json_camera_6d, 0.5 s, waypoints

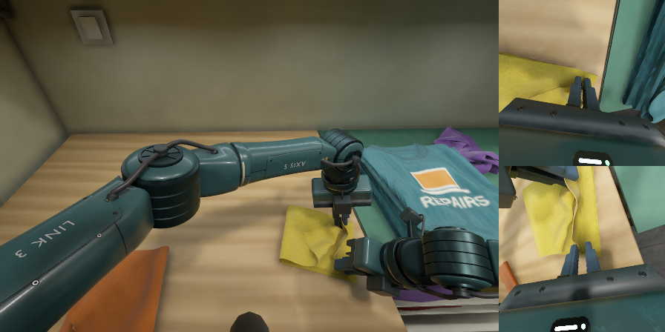R 189 198 479, -31 41 86, 91 40 13, 14. L 212 123 566, 25 73 63, 96 -8 -28, 6. Base. Head 0 40. Camera 1283, 0 -77 -64
{"right": {"position": [0.189, 0.198, 0.479], "rotation": [0.291, -0.821, 0.491, 0.906, 0.401, 0.133], "gripper": 0.014}, "left": {"position": [0.212, 0.123, 0.566], "rotation": [0.151, -0.677, 0.721, 0.957, -0.083, -0.279], "gripper": 0.006}, "base": [0.000, 0.000, 0.000], "head": [0.001, 0.698]}

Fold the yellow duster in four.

{"right": {"position": [0.201, 0.199, 0.478], "rotation": [0.224, -0.801, 0.555, 0.961, 0.276, 0.011], "gripper": 0.018}, "left": {"position": [0.227, 0.125, 0.564], "rotation": [0.147, -0.675, 0.723, 0.931, -0.153, -0.332], "gripper": 0.018}, "base": [0.000, 0.000, 0.000], "head": [0.000, 0.696]}
